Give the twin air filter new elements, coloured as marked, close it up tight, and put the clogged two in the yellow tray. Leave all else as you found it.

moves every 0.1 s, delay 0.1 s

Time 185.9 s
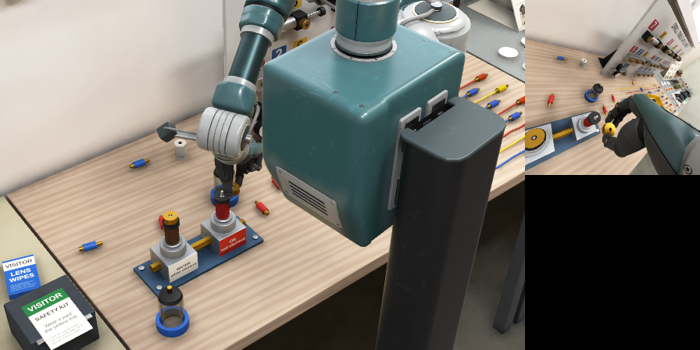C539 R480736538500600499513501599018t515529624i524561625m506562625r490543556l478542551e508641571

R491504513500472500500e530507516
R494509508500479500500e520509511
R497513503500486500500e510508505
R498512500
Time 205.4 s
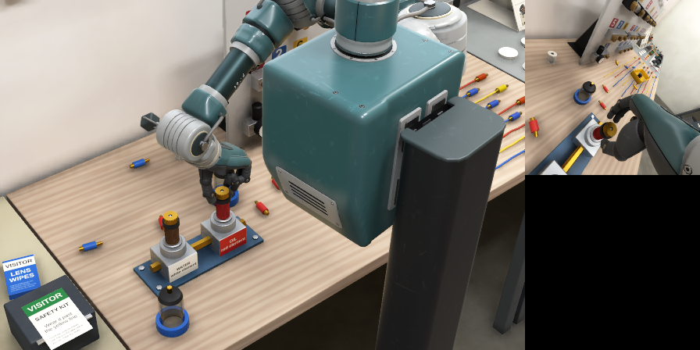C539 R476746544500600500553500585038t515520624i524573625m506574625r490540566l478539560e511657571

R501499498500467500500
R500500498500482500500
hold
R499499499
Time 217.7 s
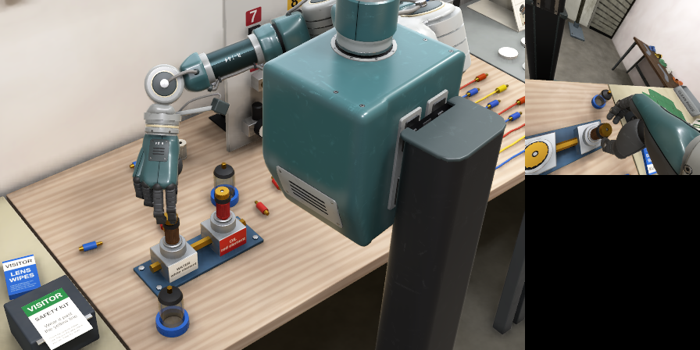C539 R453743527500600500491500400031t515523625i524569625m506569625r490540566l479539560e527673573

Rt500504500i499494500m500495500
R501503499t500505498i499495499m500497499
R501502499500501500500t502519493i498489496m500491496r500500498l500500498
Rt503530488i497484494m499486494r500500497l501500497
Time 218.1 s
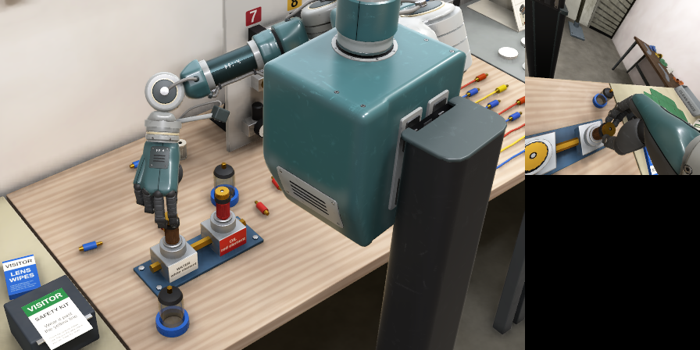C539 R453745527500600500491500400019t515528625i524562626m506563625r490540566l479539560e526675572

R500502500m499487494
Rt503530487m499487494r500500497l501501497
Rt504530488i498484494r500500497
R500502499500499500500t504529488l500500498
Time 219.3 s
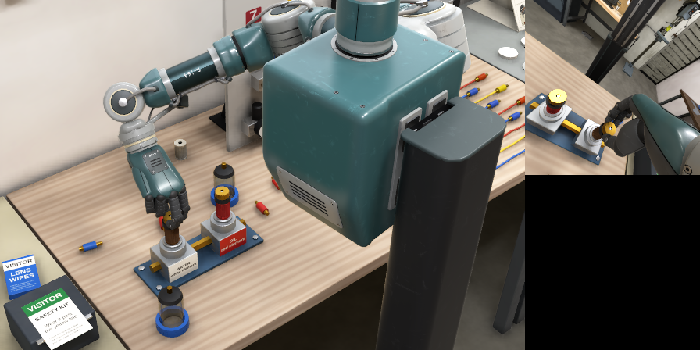C539 R453745527499600499567500426016t515530624i525562625m506562625r490541557l478541552e509673564

R500501500501440499500
R500501500501440499500t502522492r500501499
R500501499500439500500
R500501499500439500500e483480490
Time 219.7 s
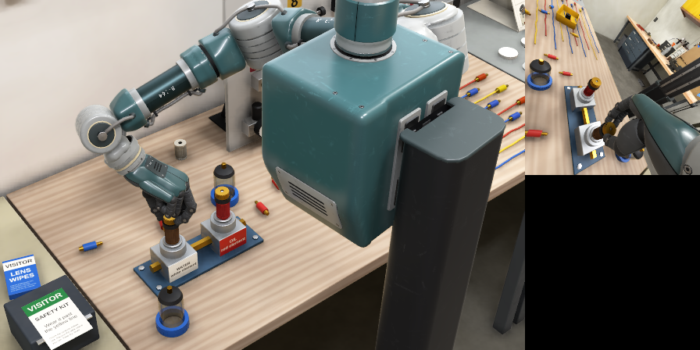C539 R453745527500600500600500500016t514530624i525561626m506562625r490542556l478542551e496669555

R500501499500439500500
R501501499501440500500
R501501499500440500500
R501501499500440500500
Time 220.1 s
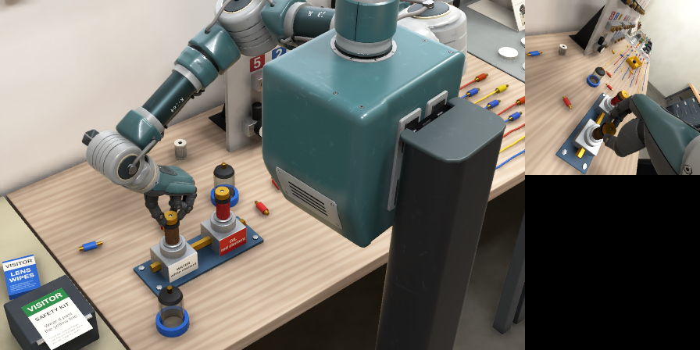C539 R453745526500600500566500575016t514530624i524561626m506562625r490543556l478542551e491660552

R502501499500439500500e512490516
R502501499500441500500e524505524
R502501499500451500500e528510525
R502501499500464500500e525510520
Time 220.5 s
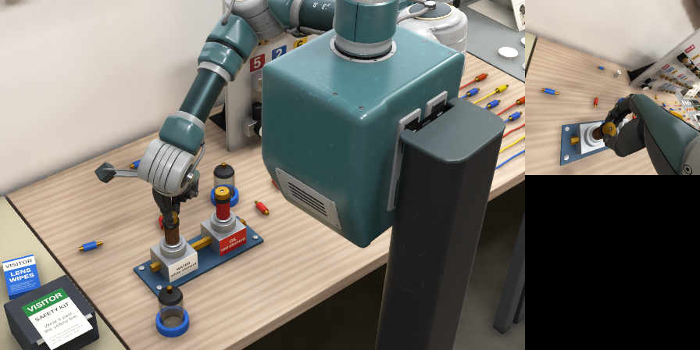C539 R453745527500600500490500600016t514530624i524561626m506562625r490543556l478542551e495656558

R502501499500480500500
hold
hold
R501501498t502518495i498490497m500493498
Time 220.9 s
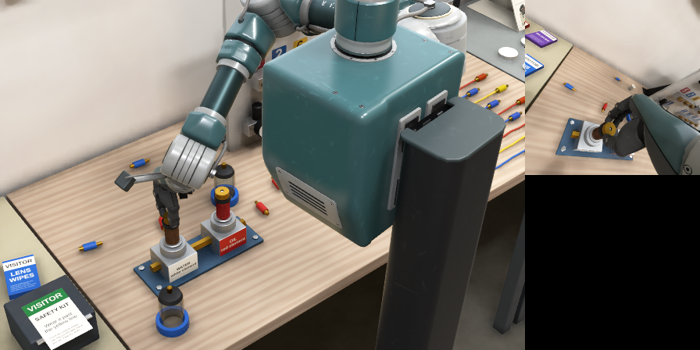C539 R453745527499600500466500594017t515530624i525561626m506561625r490543556l478542551e501658563

Rt501506499i499497499m500498499
Rt500499500i500501500m500501500
R501501498500502499500t500499500i500501500
R501501498500511499500t500498500i500502500m500502500e499511496
R500501499500523500500t500498500i500502500m500502500
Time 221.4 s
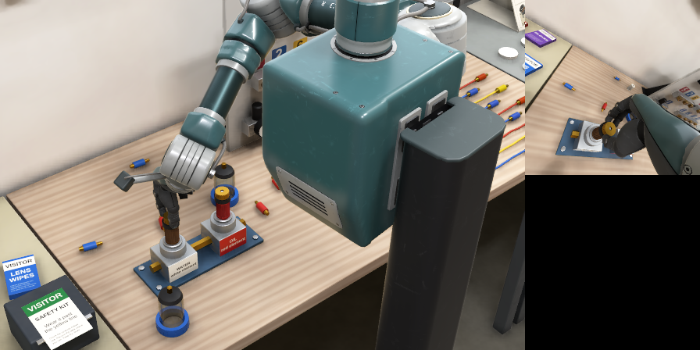C539 R453745527500600500468500595020t515528624i525563626m506563625r490543556l478542551e501658563

R500501499500538500500t500494500i500507500m500506500r500499501l500499501
R500501499501549500500t500492500i499512499m500511500r500497503l500500503
R500501498501555500500i499509499r500498506l500499503e489521481
R500500499501556500500t500497500m500505500l501497504e485504483
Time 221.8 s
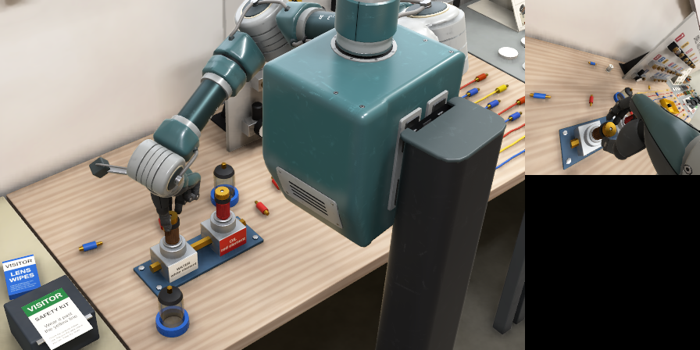C539 R453746527500600500524500597035t515521624i524572625m506571625r490540558l478541553e499667558

R500499500500556500500r500500503l501498505e484492487
R499499499500556500500i500499500r500500502l500500503e490495491
R500499499500556500500r500500502l500501503e496499496
R501500499500556500500r500500502l500500502
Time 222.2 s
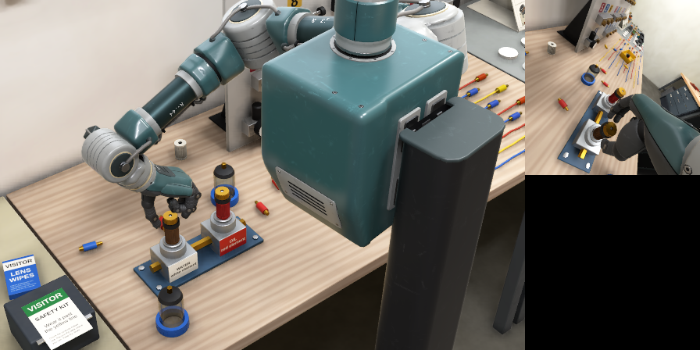C539 R453746526500600500586500550039t515520624i524574625m506574625r490540563l478539558e493667553

R500499500500556500500r500500502
R501500500500556500500r500500502
R501500500501556500500r500500502
R501500499501556500500
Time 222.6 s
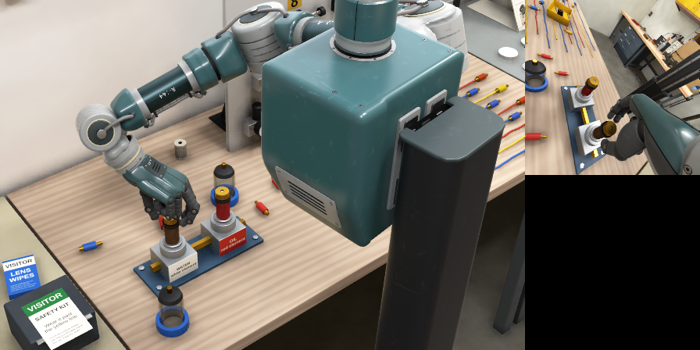C539 R453746527500600500596500473039t515520624i524573625m506574625r490540565l478539559e497671555

R501500499500556500500
R501500499500556501500
R501500499500556501500
R502500498500554501500
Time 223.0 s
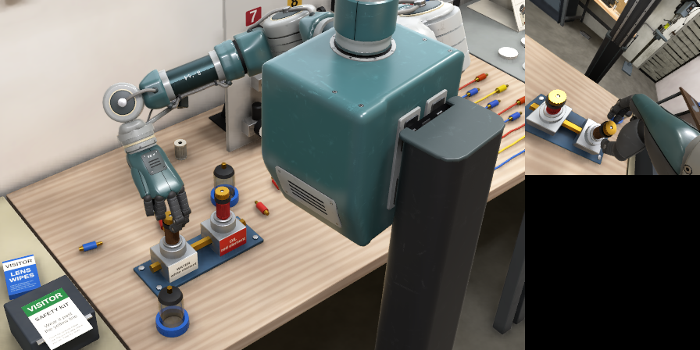C539 R453746527500600500548500412039t515520624i524573625m506574625r490540566l478539559e510675563

R501500498500545500500
R501499498500533500500
R500499497500518501500
R500500498
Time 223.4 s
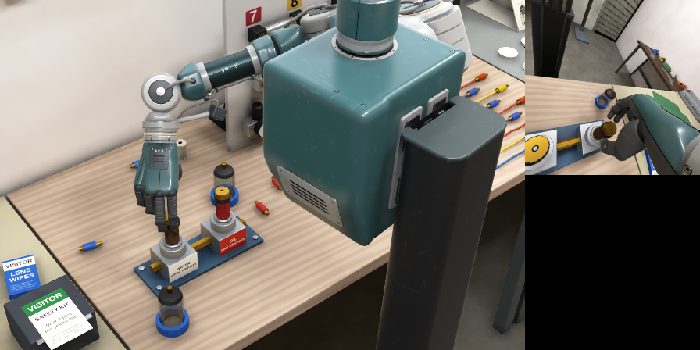C539 R453746527501600499492499400039t515520624i524573625m506574625r490540566l478539559e526678570

hold
hold
hold
hold
R501500498
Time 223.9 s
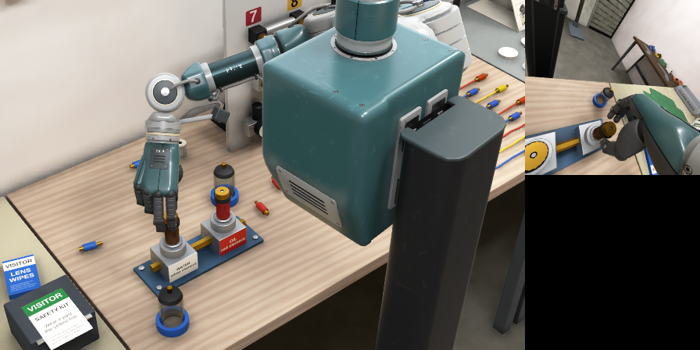C539 R453746527500600500490500400039t515520624i524573625m506574625r490540566l478539559e528678571

R501500498
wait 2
Rt500505500i500496500m500495500
Rt500511500i500490500m500490500
Rt500512500i500489500m500489500
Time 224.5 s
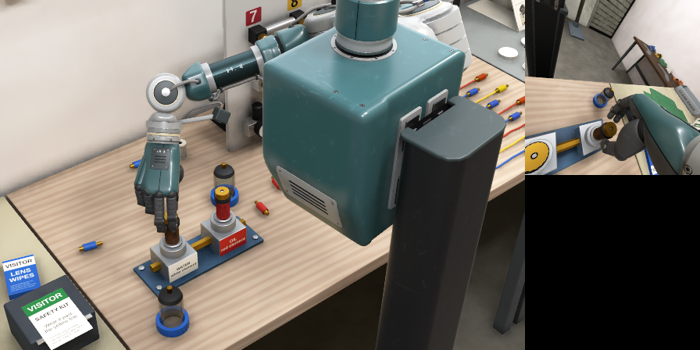C539 R453746527500600500490500400037t515520624i524573625m506573625r490540566l478539559e528678571

R500499499500499500500t500505500i500495500m500495500
R500499499500489500500t501510497i499497499m500497499r500500499l501500499
R500500498500477500500t503525490i498490496m500490495r500500497l501500497
R499500498501462499500t505538481i497482493m499482491
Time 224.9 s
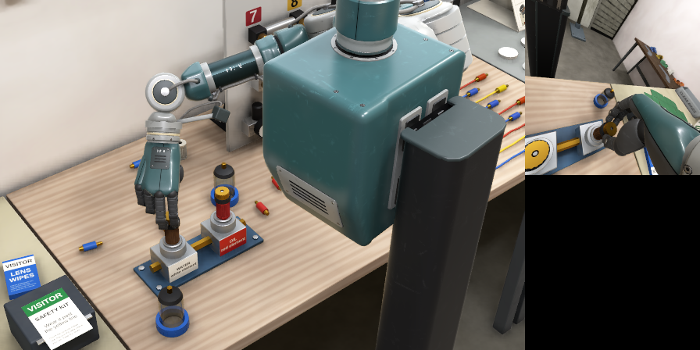C539 R453746527500600499496499400021t515529624i524564625m506565625r490540566l478539559e527678571

R499499498501451500500t505538481i497482493m499481491r500500497
R500499498500444500500t504538481i497481493m500478490r500500497l501501498
R500499497500443500500t502537481l501501498
R500499497501443499500r500500497l501501498
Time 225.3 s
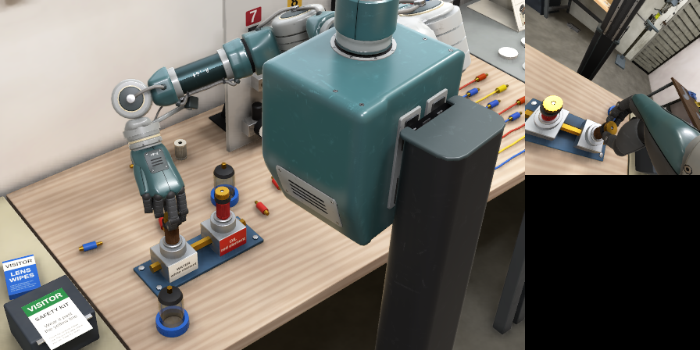C539 R453746527499600500555500417017t518532623i523563624m504565625r490540562l479539556e512676564

R500499498501443500500t501537481r500500497l500500498
R500499498500443500500t501536483i499484494m497480490l500500498
R500499497500443500500t501534484i499485494m497481490r500501497l500500498
R501499497501443500500t501532486i499487495m498482491l500501498
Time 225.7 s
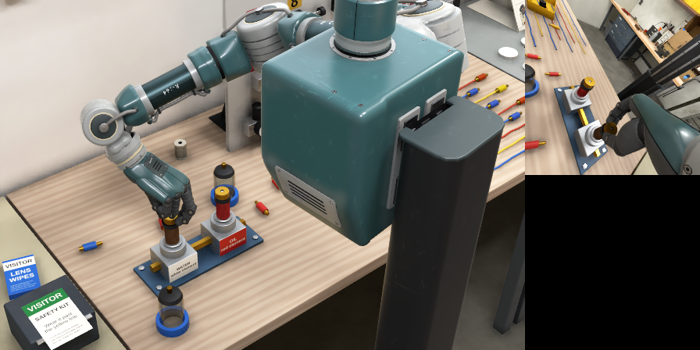C539 R453746527500600499598500481017t516531624i523562624m507565625r490540559l479540553e498671556

R502499497501443500500t501530487i498488496
R502499498501443500500t501529487i497489496m500484492r499501499
R502499498500443500500t500529488m500484493l500501499
R503499498500442500500t500528488i498489496r500501499
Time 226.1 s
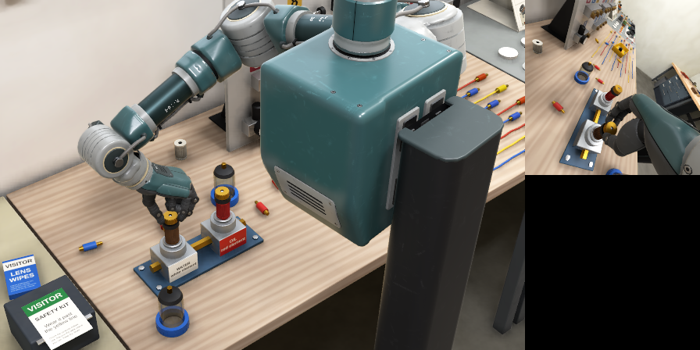C539 R453746527500600500582500557017t516531624i524561624m505565625r490541557l479541552e493665553

R504499498500442500500r500502499
R504500499500443499500e508483514
R503500499500445499500e520498521
R503499499499454500500e525505523
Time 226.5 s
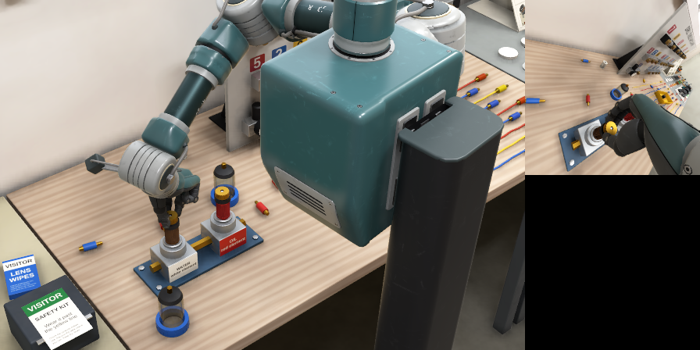C539 R453746526499600500526500597017t516531624i525562625m506565625r490542556l478542551e493656556

R503499499499466501500e524506520
R503500499500481500500
R503500499500493500500
hold
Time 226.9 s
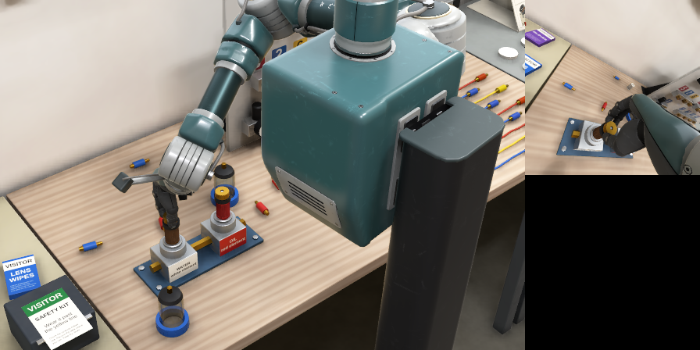C539 R453746526500600500467500594017t516531624i525562625m506565625r490543556l478542551e500658563

hold
Rt499514495i498494498m500491496
Rt500501500i500499500m500499500
Rt500499500i500501500m500501500
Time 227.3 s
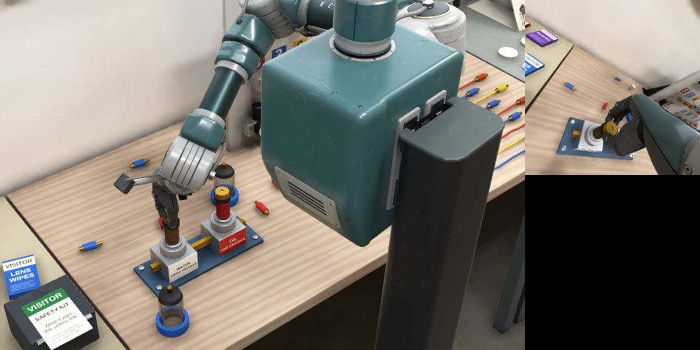C539 R453746526500600500466500594018t516531624i525563625m506565625r490543556l478542551e501658563

R502499500500502500500t500499500i500501500m500502500
R502500499500511500500t500499500i500502500m500503500
R501500499500523500500t499498500i500502500m500503500
R501500499500538500500t499491500i500509500m500508500r500499504l500499503
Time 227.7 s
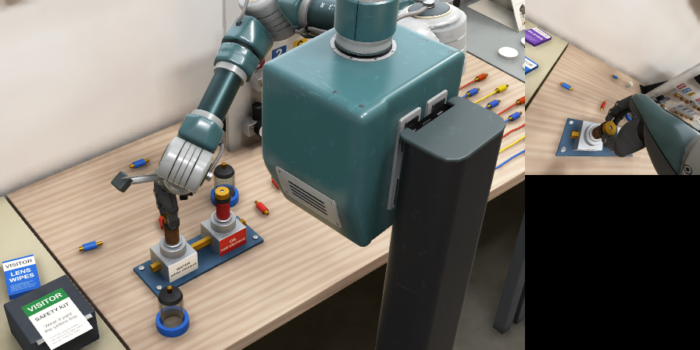C539 R453746526500600500475500597023t517529624i525565625m506568625r490543556l478542551e500659562

R500500499500550500500t498489500i499509500m500505500
R500500499500555500500t499493500i499506500r500498507l501498506e492523483
R499500499501556500500i499502500l500499503e487507484
R499500499501556500500t500501500i499500500r500501503l500500503e485494487
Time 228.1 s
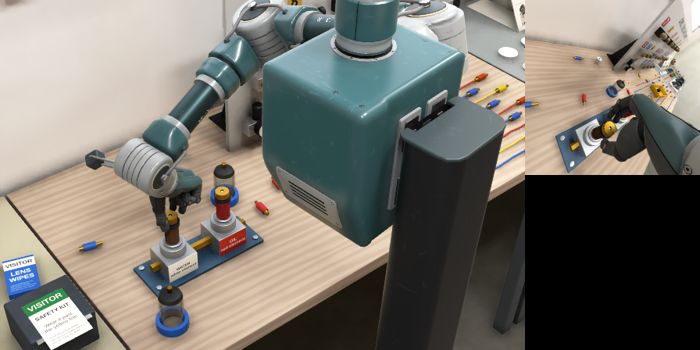C539 R454746527500600500543500590039t515519624i525573625m506573626r490541561l479540555e498668557

R499499499501556500500r500500502l500500502e489495491
R500499499500556500500r500500502e497499497
R501500499500556500500r500499503
R500500500500556501500r500499501l500500501
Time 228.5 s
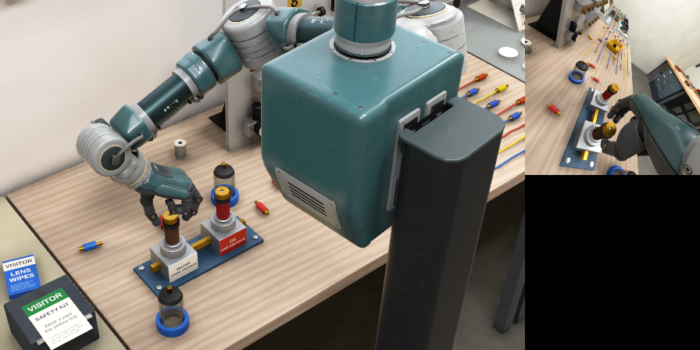C539 R453746526500600500595500532038t515520624i524574625m506573626r490541565l478540558e493667553

R501500500500556500500r500499501
R501500500500556500500
R501500499500556500500
R501500499501556500500l501499501
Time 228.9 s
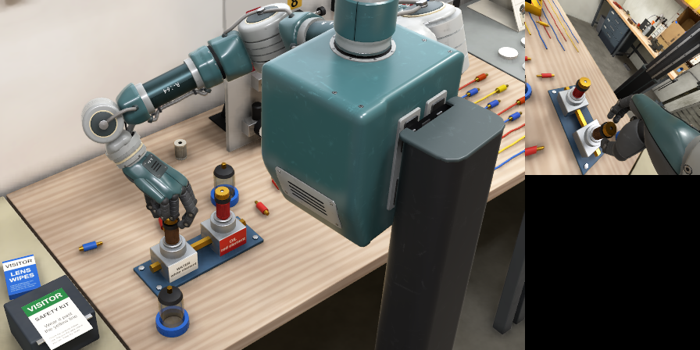C539 R453746527500600500589500454038t515520624i524574625m506573626r490540566l478540559e500672557

R501500499501556500500
R501500499500555501500
R501500498500554501500
R501499498500545501500
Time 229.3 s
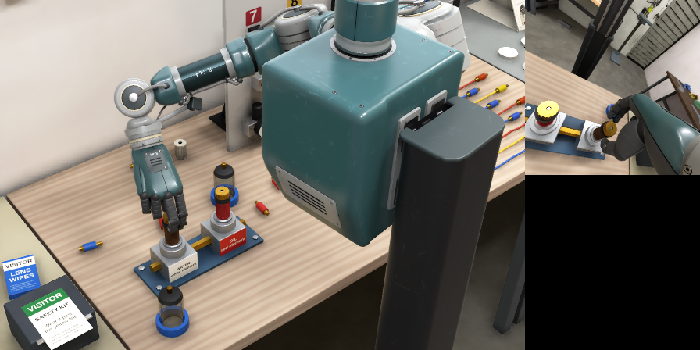C539 R453746527500600500530500405038t515520624i524574625m506573626r490540566l479539560e515676566

R501499498500533500500
R500500497500518500500
hold
hold
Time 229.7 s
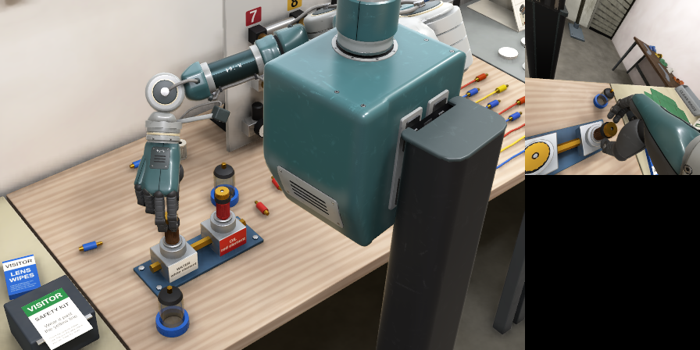C539 R453746527501600499490499401038t515520624i524574625m506573626r490540566l479539560e528678571

hold
Rt500502500i500498500m500497499
Rt500508500i500492500m500491499
Rt500511500i500489500m500488500
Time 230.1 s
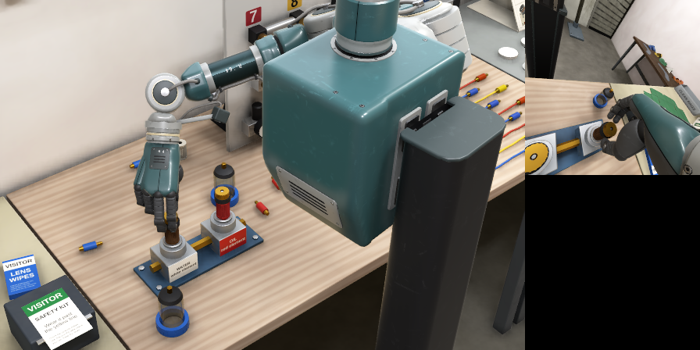C539 R453746527500600499490499401036t515521624i524573625m506572625r490540566l479539560e528678571

R500499499501498500500t500511500i500489500m500490500
R500499499500489500500t500504500i500498500m500499500
R500500499500477500500t501518494i499494498m499493496r500501498l500500498
R500500499500462500500t503533485i498487494m499485491r500500497
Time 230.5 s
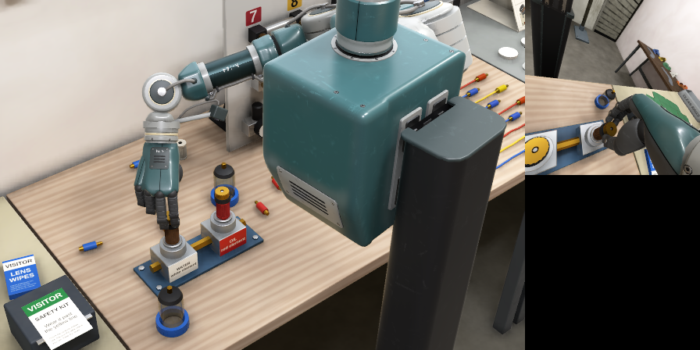C539 R453746527500600499500499400021t515529625i524564625m506565626r490540566l479539560e526678571

R500500498500450500500t504534484i497484494m499482491l501500497
R499499498500445500500t502529488i498486495m500481492r500500497l501501497
R500499497500444500500t503532485i497484494m500479490r500500497
R500499497501443500500t502536482i497482493m500477489r500500497l500500498
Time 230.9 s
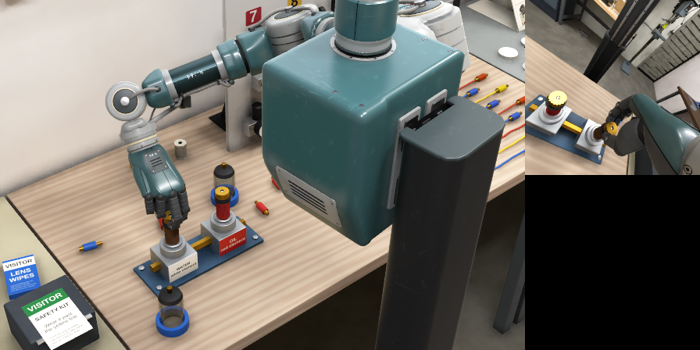C539 R453746527500600499563499422017t517532624i524562624m506565625r490540562l479539556e511676564

R500499498501443500500t502537481r500500497l500500498
R500499498501443500500t502536483i498484494m499479490l500500498
R500499497500443500500t501534484i498485495r500501497l500501498
R501499497500443500500t501532485i498487495m497480490l500501498
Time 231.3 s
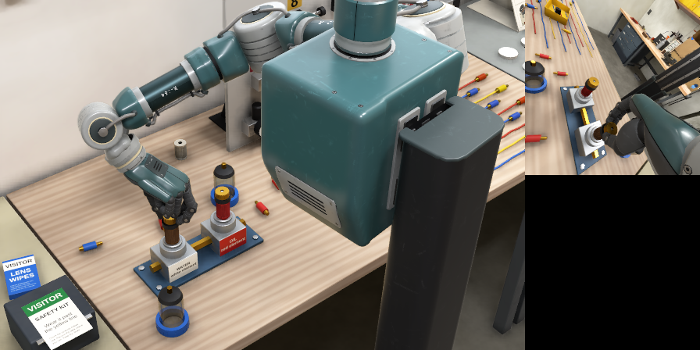C539 R453746527500600500600500491017t516531624i523561624m508565625r490540559l479540553e498671556

R501499497501443500500t501530487i498488496m497481491
R502499497501443500500t501528488i499489496m497482491r499501498
R503499497500443500500t501527489i499490496m499483492l500501499
R503500498500443500500t500526490i498491497m499484493
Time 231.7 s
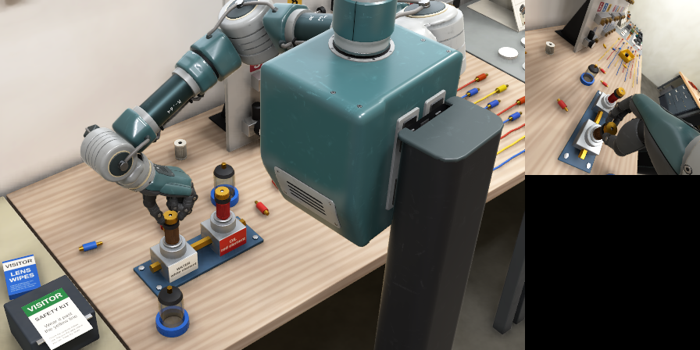C539 R453746527500600500576500565017t516531624i524561625m506564625r490541557l479541552e492665553

R503500498500443500500t500525490r500502499
R503500498499443500500e508482514
R504500498499445500500e521497522
R504500499499455500500t499525490i498489496e525504523
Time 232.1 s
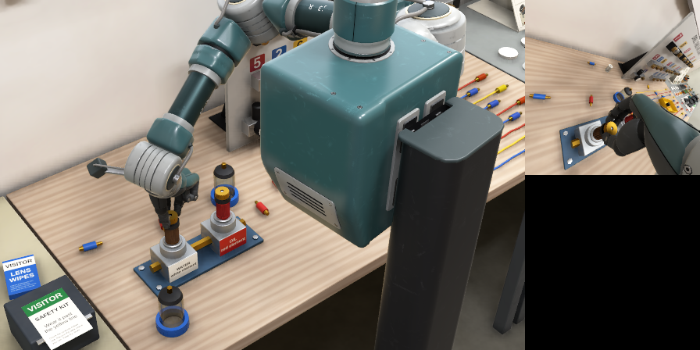C539 R452746526500600500506500600017t517531624i524562625m505564625r490543556l478542551e492656556

R504500499500467500500t499527489i498488496m501483492e522505519
R503500499500481500500e515505512
hold
hold
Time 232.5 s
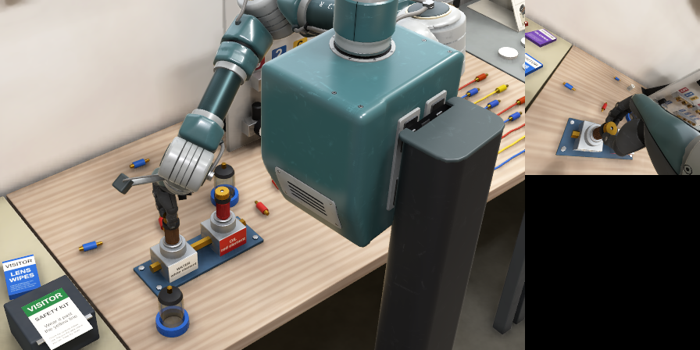C539 R453746526500600501466499594017t517531624i524562625m507565626r490543556l478542551e500658562

Rt498526490i498489496
Rt498520493i499492497m499487494
Rt499507498i500497499m499495498
Rt501500500i500501500m500501500
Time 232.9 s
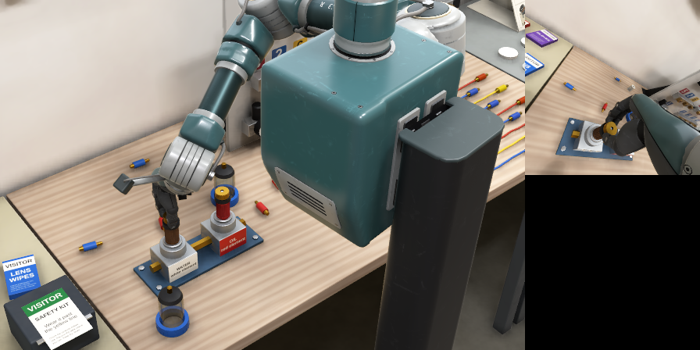C539 R453746526500600501466499594018t516531624i524562625m507565626r490543556l478542551e501658563

Rt501499500i499501500m500502500
R502500499499502500500t500498500i499502500m500502500
R502500499499511501500t499498500i499502500m500503500
R501500499500523501500t499494500i500505500m500505500r500499501l500499501
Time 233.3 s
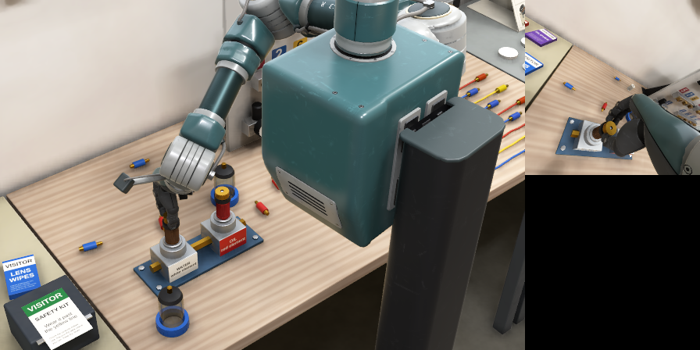C539 R453746526500600500468500595022t518528624i524565625m507567626r490543556l478542551e501658563

R501500499500539500500t498492500i500510500m500507500r500499502l500500503
R500500499500550500500r500498506l500499503
R500500499500555500500i500505500r500499504l501498506e490520482
R500500499500556500500r500497504e484503483
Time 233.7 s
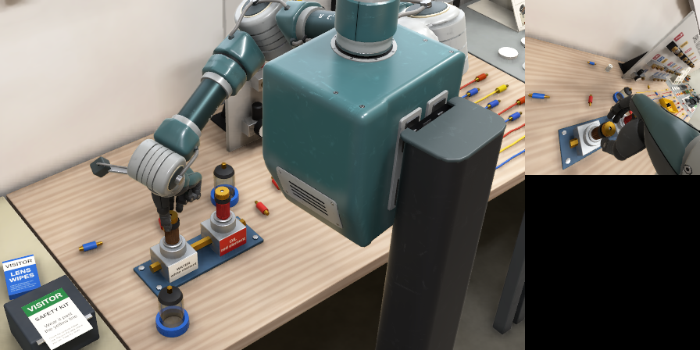C539 R454746527500600500525500597038t516521624i524574625m507574626r490541560l478541554e499666558

R499500499501556500500i500499500r500498503l500500503e483492486
R499499499501556500500r500499503l500500502
R500499499500556500500r500500502l500500502e496501496
R501500500500556500500r500500502
